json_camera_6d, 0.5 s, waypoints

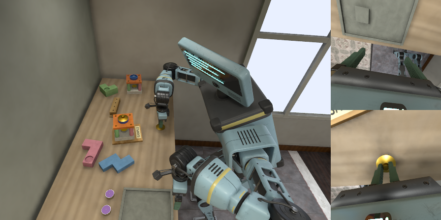R -30 89 1247, -8 76 64, -14 -64 75, 16. L 45 320 790, -7 77 64, 5 -64 77, 110. Base. Camera 1717, 7 -77 -64
{"right": {"position": [-0.030, 0.089, 1.247], "rotation": [-0.987, 0.032, -0.156, -0.140, -0.643, 0.753], "gripper": 0.016}, "left": {"position": [0.045, 0.320, 0.790], "rotation": [-0.996, -0.086, -0.004, 0.052, -0.635, 0.770], "gripper": 0.110}, "base": [0.000, 0.000, 0.000]}

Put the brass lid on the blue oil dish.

{"right": {"position": [-0.046, 0.024, 1.244], "rotation": [-0.987, 0.042, -0.157, -0.148, -0.639, 0.755], "gripper": 0.006}, "left": {"position": [0.044, 0.320, 0.791], "rotation": [-0.997, -0.082, -0.006, 0.048, -0.640, 0.767], "gripper": 0.110}, "base": [0.000, 0.000, 0.000]}
